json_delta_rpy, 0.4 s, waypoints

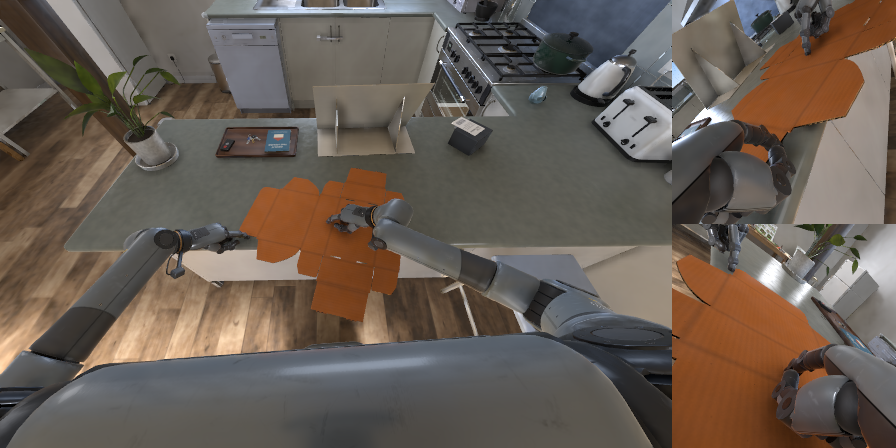R 512 -64 0, 11 14 -98, 61 78 18, 0, tips 36 77 94, 30 111 120, 6 40 65, -13 37 59. L 467 318 -1, 9 -11 -99, -66 74 -14, 0, tips 35 -77 94, 30 -110 120, 6 -40 64, -13 -38 60. Base. Head -4 57. Camera 118 -4 650, 54 -4 -84, -7 -100 0

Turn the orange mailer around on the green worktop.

{"right": {"position": {"x": 3.3, "y": -4.9, "z": -3.1}, "rotation": {"roll": -0.6, "pitch": 0.5, "yaw": 0.1}, "thumb": {"thumb_x": 0.0, "thumb_y": -0.1, "thumb_z": 0.0}, "index": {"index_x": -0.1, "index_y": -2.2, "index_z": 0.5}, "middle": {"middle_x": 0.0, "middle_y": -0.4, "middle_z": 1.1}, "ring": {"ring_x": 0.2, "ring_y": 0.0, "ring_z": -0.1}}, "left": {"position": {"x": 57.4, "y": -5.2, "z": -3.9}, "rotation": {"roll": 0.6, "pitch": 0.6, "yaw": 0.0}, "thumb": {"thumb_x": 1.2, "thumb_y": 0.1, "thumb_z": 1.3}, "index": {"index_x": 0.0, "index_y": 2.0, "index_z": 0.8}, "middle": {"middle_x": 0.0, "middle_y": 0.0, "middle_z": 0.4}, "ring": {"ring_x": 0.2, "ring_y": -0.1, "ring_z": 0.0}}}
